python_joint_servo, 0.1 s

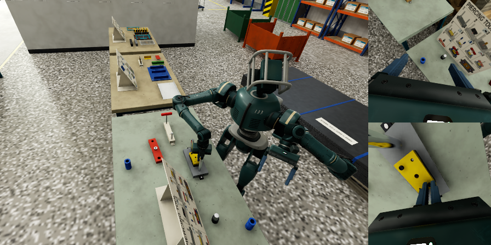R joints 85 32 -94 108 -96 85 -144, 414 -88 75, 0 0 -100, -65 76 0, 8. L joints 92 67 -55 127 -107 102 61, 442 303 343, 66 12 -75, 18 -98 0, 104. Torso joints 418. Base. Camera 1081 326 1024, -58 -49 -65, -69 73 6
right.servo_j([1.486, 0.551, -1.634, 1.877, -1.672, 1.486, -2.517])
right.gripper.move(0.008)
left.servo_j([1.599, 1.176, -0.952, 2.215, -1.862, 1.786, 1.071])
left.gripper.move(0.104)
torso.move(0.418)
base.move(0.000, 0.000, 0.000)

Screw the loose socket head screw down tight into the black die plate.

right.servo_j([1.470, 0.551, -1.616, 1.878, -1.684, 1.501, -2.070])
right.gripper.move(0.000)
